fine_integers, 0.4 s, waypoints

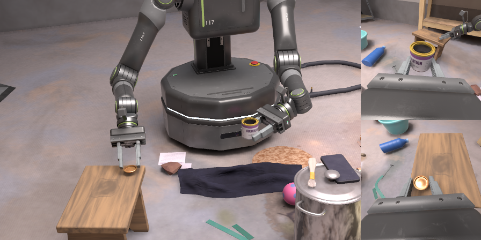R 639 -465 269, 80 -10 -59, -12 -99 0, 43. L 680 -80 336, 30 -92 -27, -95 -31 0, 49. Camera 2053 -523 1121, -88 14 -45, 19 98 -7
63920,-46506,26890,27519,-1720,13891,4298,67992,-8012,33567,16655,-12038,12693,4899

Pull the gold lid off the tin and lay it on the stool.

63956,-46478,25925,27521,-1715,13880,3353,67995,-7986,33582,16646,-12025,12696,3914
